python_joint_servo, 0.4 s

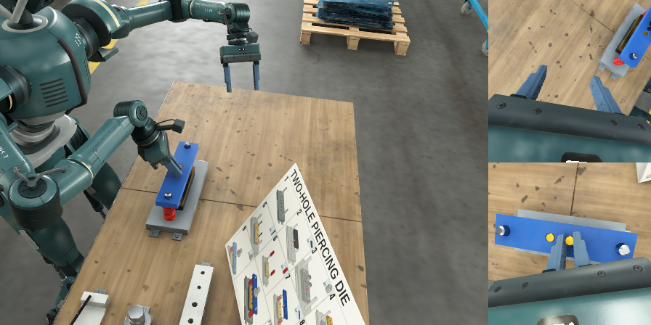R joints 80 29 -86 120 -121 78 58, 423 -9 118, 38 26 -89, 56 -83 0, 13. L joints 70 73 -56 104 -79 75 -25, 482 303 212, 32 -44 -84, -81 -58 0, 72. Torso joints 379. Base. Camera 876 -784 925, -24 71 -66, 93 37 6
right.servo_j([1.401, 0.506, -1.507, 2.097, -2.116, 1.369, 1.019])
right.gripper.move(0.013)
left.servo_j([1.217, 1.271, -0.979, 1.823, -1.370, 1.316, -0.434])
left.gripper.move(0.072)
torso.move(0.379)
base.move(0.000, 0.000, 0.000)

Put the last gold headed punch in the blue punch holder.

right.servo_j([1.395, 0.507, -1.511, 2.092, -2.122, 1.363, 1.017])
right.gripper.move(0.026)
